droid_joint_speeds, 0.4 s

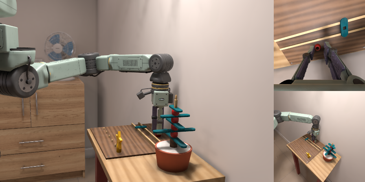R joints -49 95 85 104 84 94 135, 721 -27 33, 0 0 -100, 18 98 0, 29. Torso joints 584. Base. Camera 392 -959 353, 25 95 -18, 97 -25 3

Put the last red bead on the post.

[0.01, -0.01, 0.01, 0.01, 0.01, -0.01, 0.09, 0.76, 0.000, 0.000, 0.000, 0.000]
